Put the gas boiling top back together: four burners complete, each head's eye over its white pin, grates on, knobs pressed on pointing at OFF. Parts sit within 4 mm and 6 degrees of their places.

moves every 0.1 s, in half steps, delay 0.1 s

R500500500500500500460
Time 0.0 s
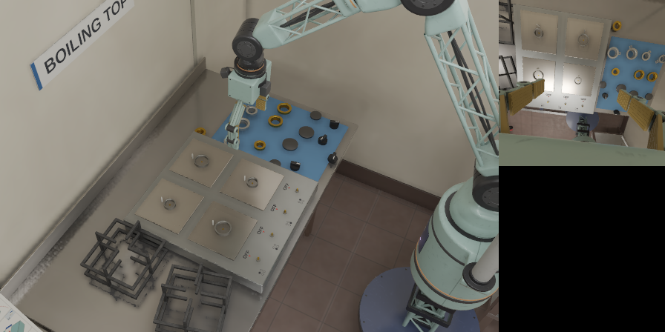C551 R509810543500600500545500589176e602659513

R500504510500498500460
R500512524500494500460
R498526551500488500460
R496538576500482500460
R496548600500478500460
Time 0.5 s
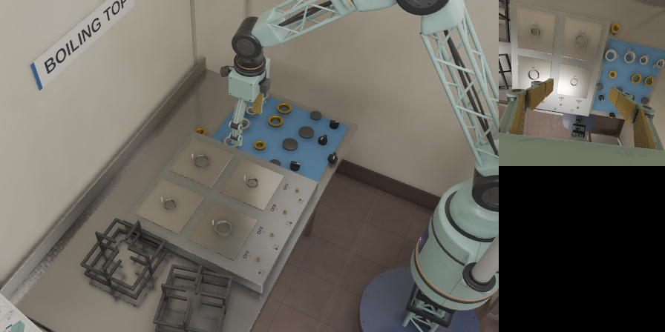C551 R509815552500600500538500592128e599662518

R494554612500474500460
R495558618500472502461
R493560621502472502500
R495560620504472501500
R495564618504472501500
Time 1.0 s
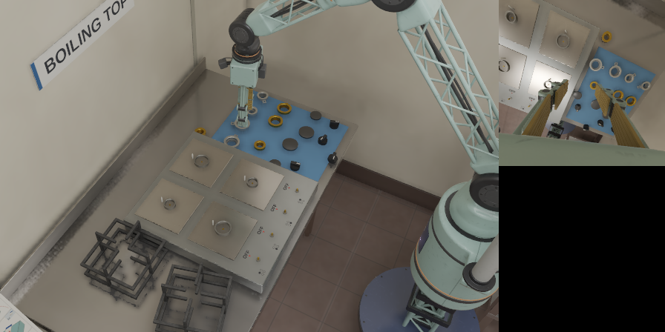C551 R508829581501600498515502599074e590675537

R496570614505474503500
R496576610505476503500
R496586600505478503500
R497596592504478501500
R498602573504482501500
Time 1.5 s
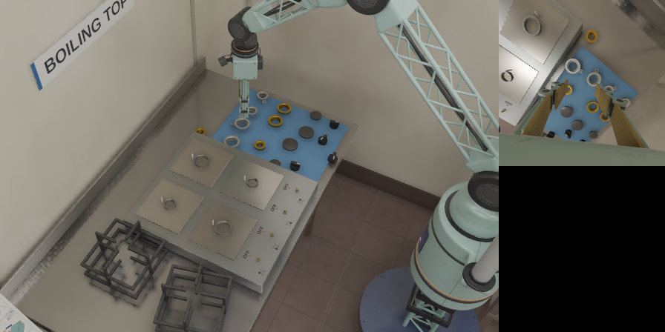C551 R507850608501600498493502600074e583693557

R496602551505488503500
R497588529505494503500
R500564512
R500534502
R500516498
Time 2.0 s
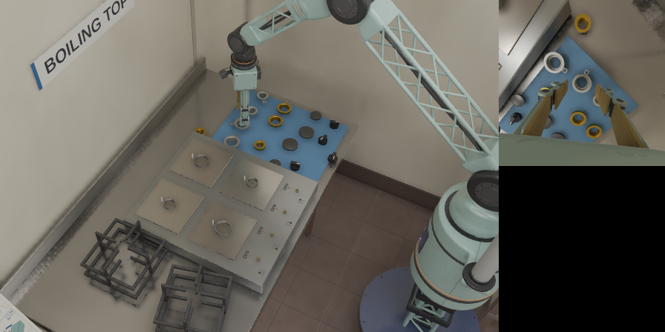C551 R507869616501600498487502599074e577706565

hold
hold
hold
R500516500
R498536500502500500500
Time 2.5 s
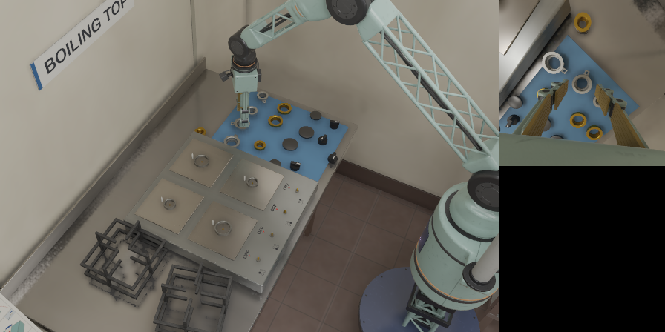C551 R507870616500600500487500599074e577706565

R498548500
R500542498500500500474
R502526500
hold
hold
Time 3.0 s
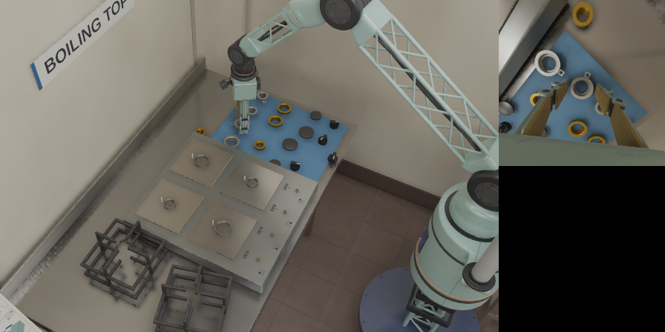C551 R506879616500600500487500599061e574711567

hold
hold
R500496498
R498482498
R495464493
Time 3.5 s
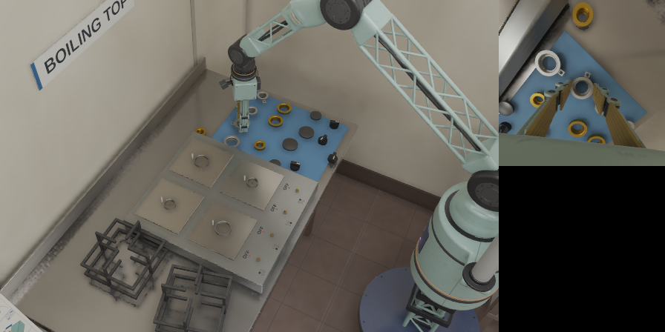C551 R506878615500600500487500599057e574710566

R483446472500504500500
R467436447500510500500
R453436423500514498500
R442438406500516498500
R437448399500516498500
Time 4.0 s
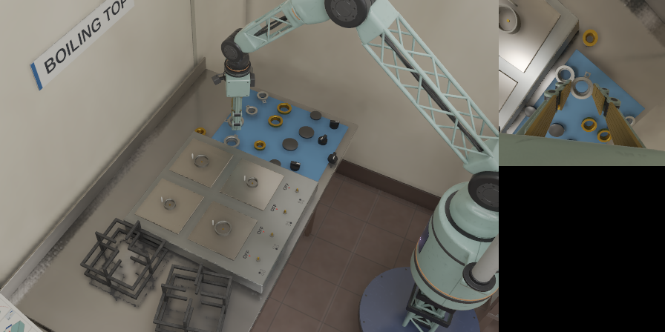C551 R497863601500600501496499600057e573701554

R436452395498516500500
R437456397498516500500
R437456397498518500500
R437456397498518500500
R438460397496516501500
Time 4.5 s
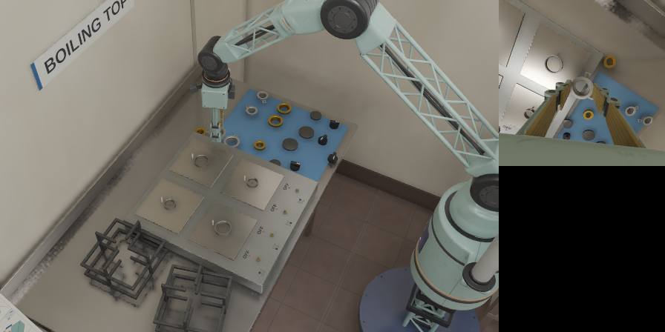C551 R481851574501600502512498599057e568696536

R445472410496514503500
R454490427498512502500
R470516454498508502500
R486536476
R497546494
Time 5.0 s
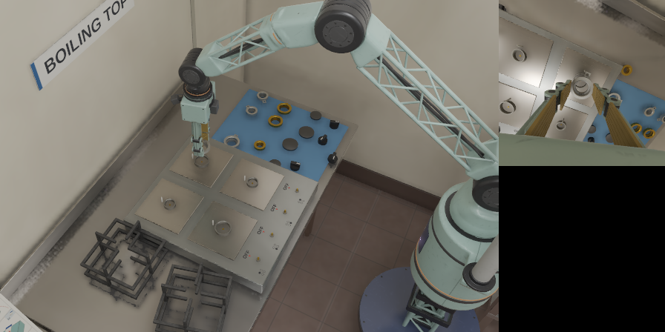C551 R471850558501600501521499598057e563698526

R500540500
R500526502
R500512500
R500500500500500500500
hold
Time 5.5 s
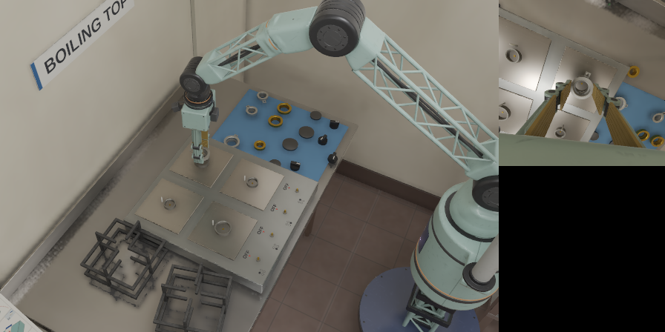C551 R471856558500600500521500598057e561701527

hold
hold
R500510500
R500520500
R500526500
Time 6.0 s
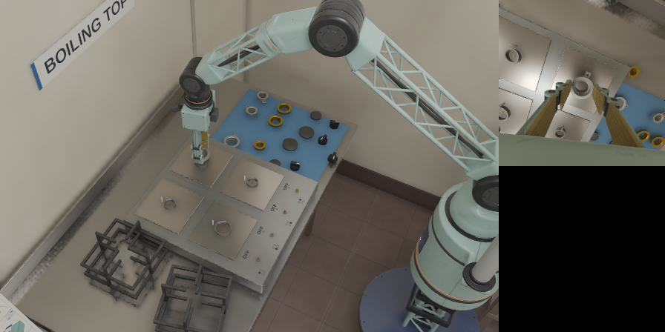C551 R471858558500600500521500598057e560702528

R500524500
R500522500
R500520500
R500512500
hold
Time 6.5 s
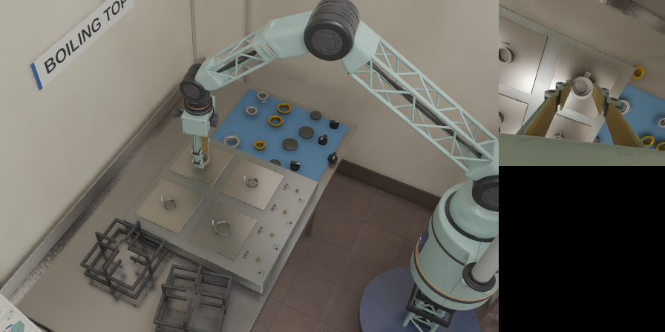C551 R471863558500600500521500598057e558705528

R500500500
hold
R500500500500500500515
hold
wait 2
R500498500
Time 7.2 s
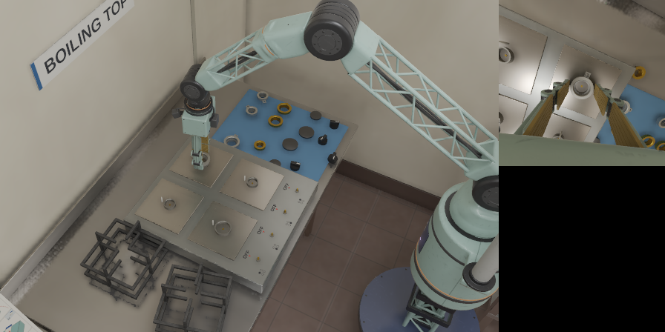C551 R471863558500600500521500598072e558705528

R500484500
R500466500
R503442506500502500500
R510434514500504500488
R525444541500510500500
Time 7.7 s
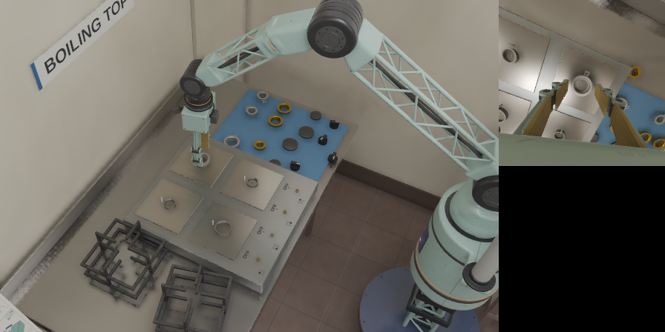C551 R471855558500600500521500598072e562699528

R539468567500518500500
R551494591498526498500
R562508603498528498500
R566516609500530498500
R567516611502530498500
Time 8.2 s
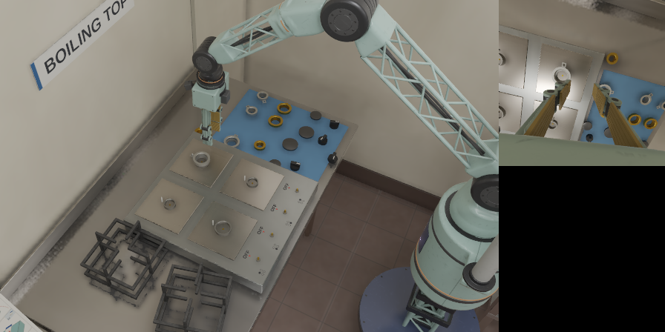C551 R483850578499600499539501592060e571696541

R564514609502530500500
R565514611502530500500
R567516611502530500500
R567514611502530498500
R567514611502530498500
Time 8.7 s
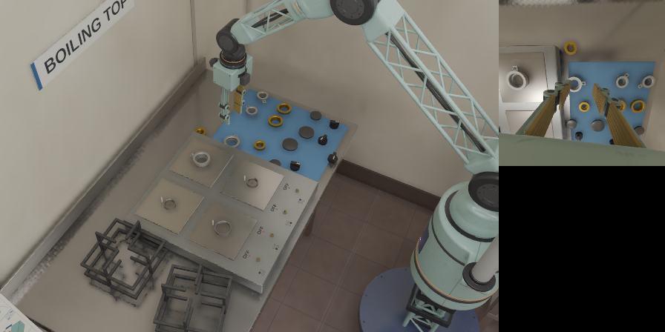C551 R500854607499600499563501578060e579697558

R562516609502530498500
R559522598504528499500
R548530583504524499500
R533540553504514499500
R515550528504506497500
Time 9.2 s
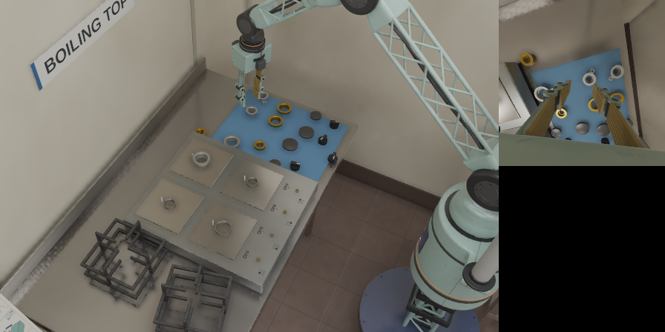C551 R515860631499600499580501561060e585703573

R505550507504502497500
R500542500
R500524498
R498510498
hold
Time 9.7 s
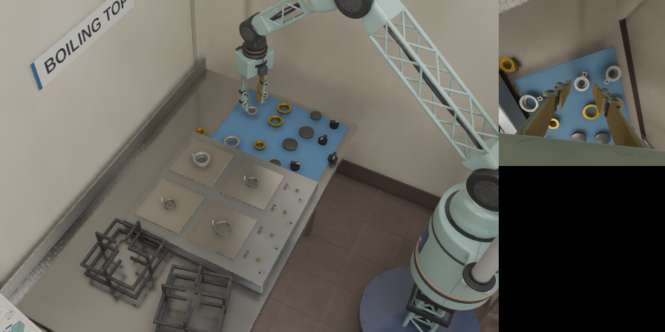C551 R516870633500600500580500559060e583708575

hold
hold
hold
R502518500
R502536500
R500548502
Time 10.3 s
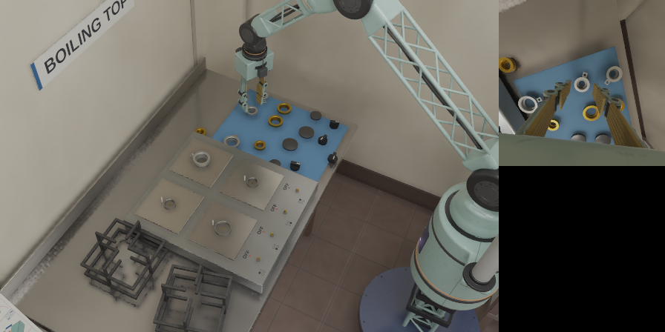C551 R516873633500600500580499559060e582709576

R500542502500500502474
R500526500500500502500
hold
hold
hold
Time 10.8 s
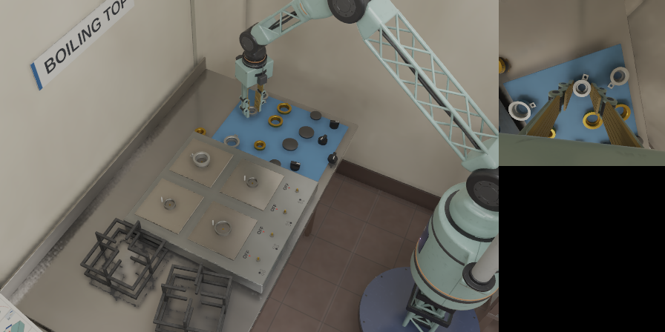C551 R516879633500600500580500560044e580713577

hold
R500496500
R500482498
R499462492
R499440470500494500500
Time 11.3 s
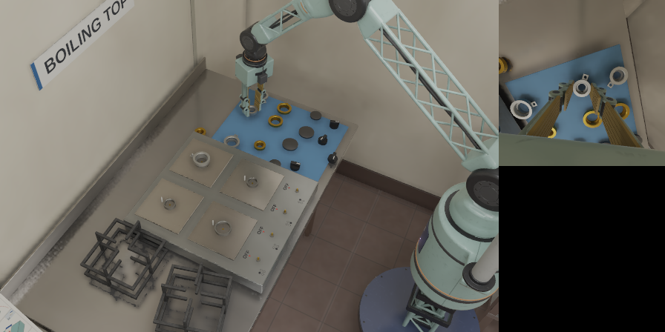C551 R516876633499600500580500559044e581710576

R500428441500488498500
R501428409500484498500
R500438389498480498500
R500452374497478496500
R499458370497476496500
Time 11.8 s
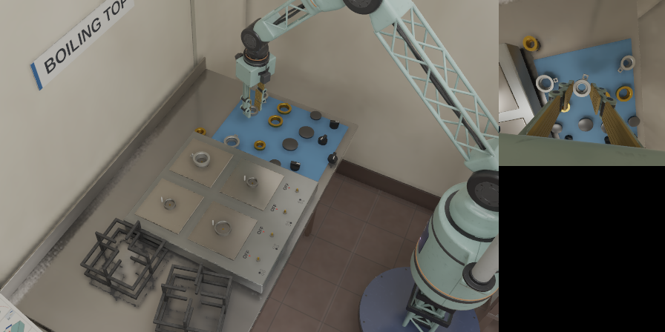C551 R516859610499600502571500571044e585692559

R499466368495476497500
R501470368495476497500
R501474368496476499500
R500476366496476499500
R500476366496476499500
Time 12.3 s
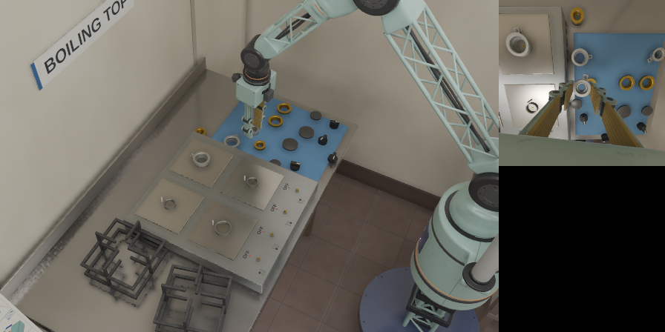C551 R516852577499600502555499584044e586679538

R500478366495476497500
R500476366495476497500
R501478370496476499500
R499482385496478499500
R499494405496482499500
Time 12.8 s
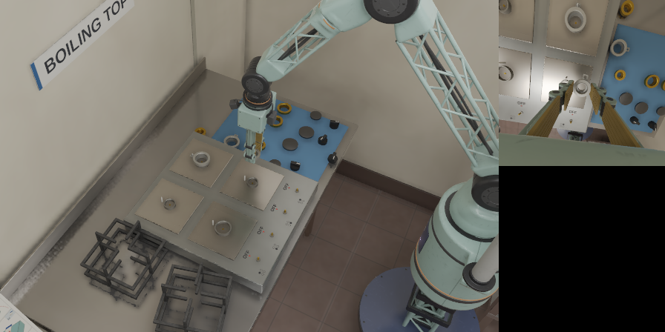C551 R516846544499600502536498593044e588670518

R500520437
R498546466496494499500
R498556488
R499546496
R502526500
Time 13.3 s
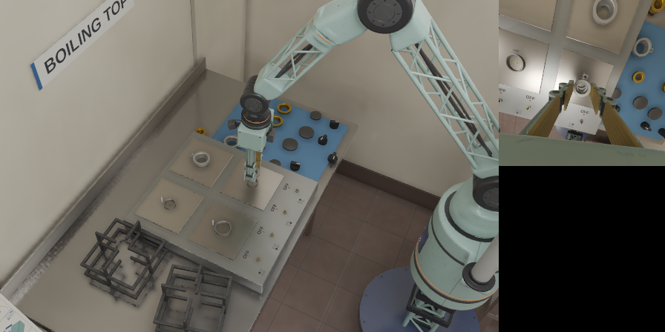C551 R516855535501600500531500595044e582675516

hold
R500502500
hold
hold
hold
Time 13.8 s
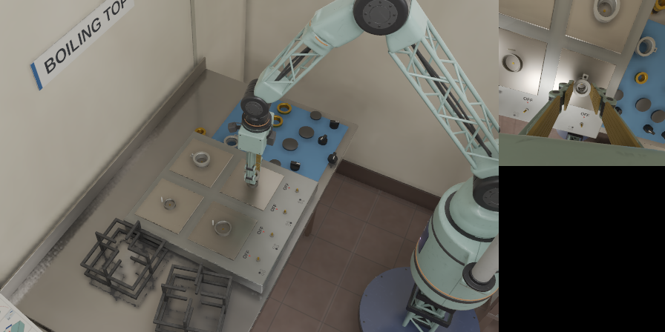C551 R516856535500600500531500595044e581675516

R500510498
R498522498
R498528500
R500526500
R500522500
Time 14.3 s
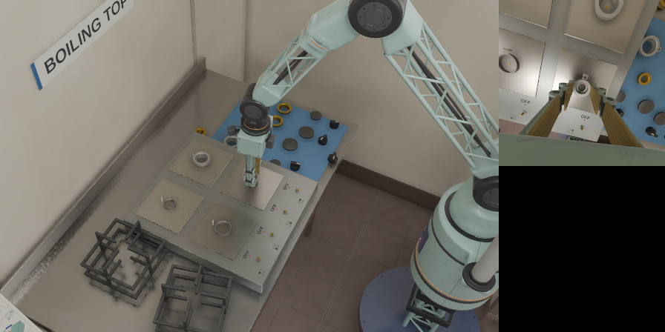C551 R515861535500600500531500595044e578678517

R500520500
R500512500
hold
hold
R500502500500498500514
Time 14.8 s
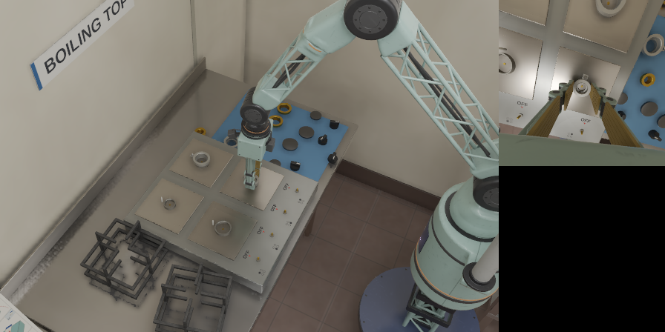C551 R516864535500600500531500595044e577680517

hold
R500500500500500500500
hold
R500490500
R500474500
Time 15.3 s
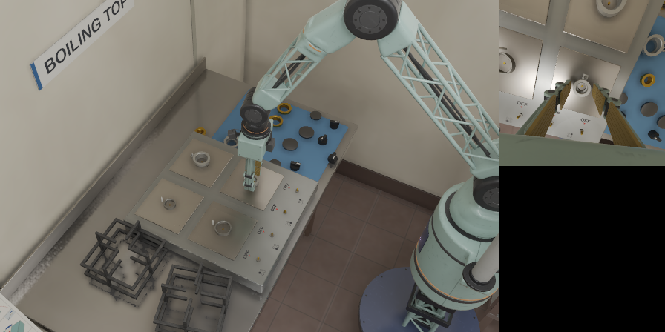C551 R516863535500600500530500595058e577680517

R499452504500502500500
R496432511500508500500
R489430532500522500516
R481444560500542500500
R470466588498560498500
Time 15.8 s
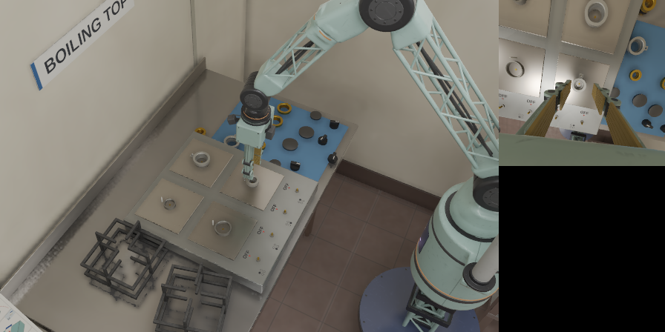C551 R513848541499600501545500590064e585673518

R465484605498572498500
R462492614500578500500
R462494616502580500500
R462500616502582500500
R462512616502580502500
